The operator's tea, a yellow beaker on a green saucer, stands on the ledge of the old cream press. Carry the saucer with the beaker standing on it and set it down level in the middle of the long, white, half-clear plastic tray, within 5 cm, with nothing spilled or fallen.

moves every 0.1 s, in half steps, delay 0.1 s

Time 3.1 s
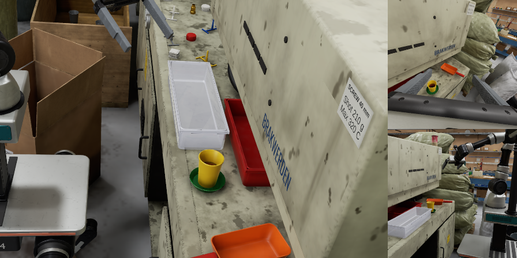C536 R492647534562549439430498428128e374584539

hold
R504506500501498502500
R509514500502496504500
R521534498505492509500
R535558498505486515500
R548582498508478521500
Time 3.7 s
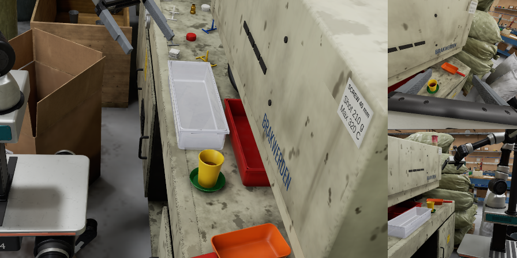C536 R494649534562551440432497427128e375584540

R556602496510472524500
R559614497511470526500
R561622496510468529500
R560624499511466526500
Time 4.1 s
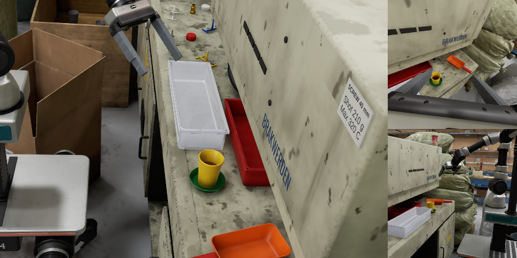C536 R502664534562562452443492418128e382583544

R557624498510466524500
R553624498511464521500
R550624497510464520500
R547620496508466516500
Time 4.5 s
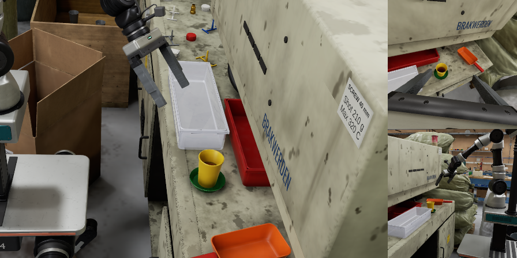C536 R512686534559574467462490408128e397584551

R545616495509468513500
R540614495509468509500
R538614492510468506500
R533610495511468504500
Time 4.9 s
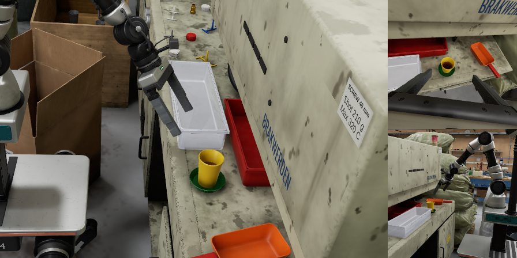C536 R520706533557581482481492402128e416588553

R531602495512470501500
R523582497511476499500
R517558498508482498500
R509534500e524520459
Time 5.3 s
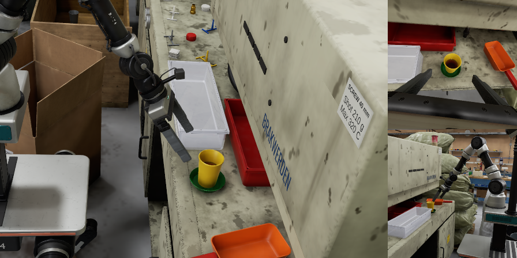C536 R525724532557582497498498400128e431595541

R504516500502494499500e511510472
Re502504486
hold
hold
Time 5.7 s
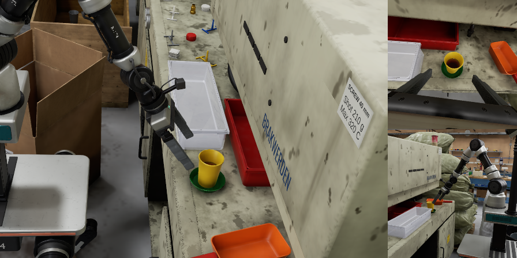C536 R526728532558582502503500400128e434598536

hold
hold
R506510499
R513522500
R530544501
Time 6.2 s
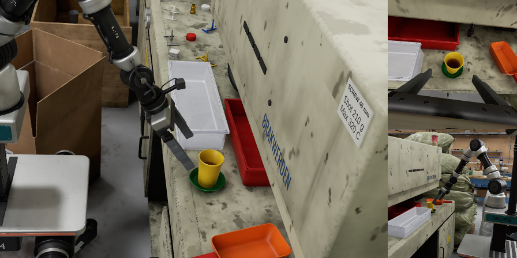C536 R527728532558582502503500400128e435598536

R543564501
R556584501
R563592500
R558586500
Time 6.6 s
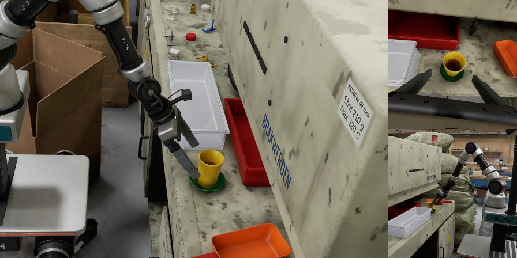C536 R533738532557582502503500400128e445605538

R550572502
R537552502
R525536501
R513520500
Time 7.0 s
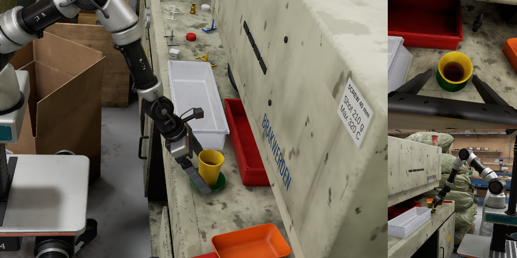C536 R542751532557582502503500400128e456617540

R507510501
hold
hold
hold
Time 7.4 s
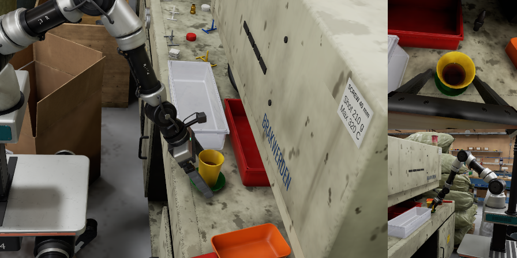C536 R544753532558582502503500400128e458620541

R500500500500500500475
hold
hold
hold
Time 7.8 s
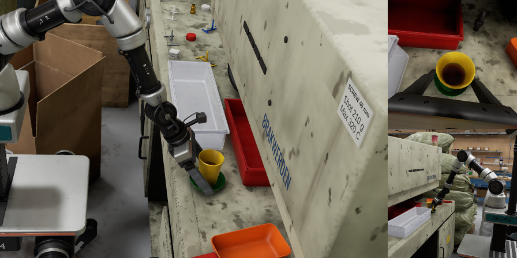C536 R544753532558582502503500400107e458620541

hold
R500500500500500500496
hold
hold
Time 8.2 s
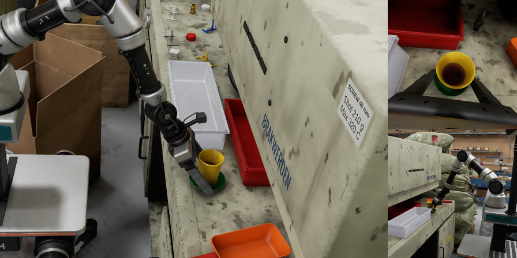C536 R544753532558582502503500400106e458620541

R500492500
R498484501
R499466503
R498450510
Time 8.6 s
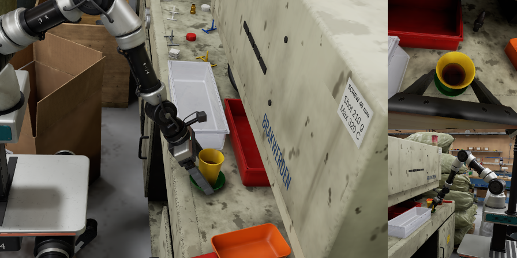C536 R544752532557582502503500400106e458619540

R497430526
R493420544501498502500
R490412561
R490412572
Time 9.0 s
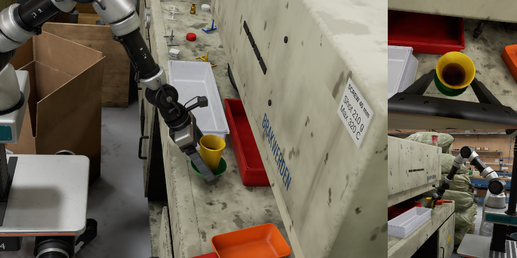C536 R543741537557582502504500400106e452612540

R488424587500496500500
R488440600
R487462612500496500500
R485480617500496500500
